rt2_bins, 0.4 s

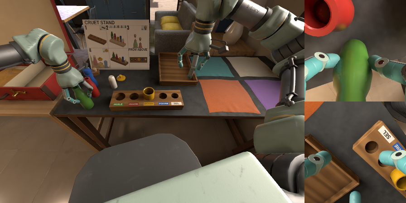R 459 -301 189, 0 0 -100, 0 100 0, 74, tips 0 -45 146, 39 22 147, -39 23 146. L 543 200 78, 0 0 -100, -17 -98 0, 45, tips 0 28 146, 28 -16 146, -27 -16 146. Base. Head -16 50. Camera 100 -22 476, 61 -18 -77, -28 -96 0

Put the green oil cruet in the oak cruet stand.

0 128 128 128 128 128 128 123 128 128 128 128 128 128 128 128 128 127 128 147 128 128 128 201 128 128 128 128 128 128 128 128 128 128 128 128 128 128
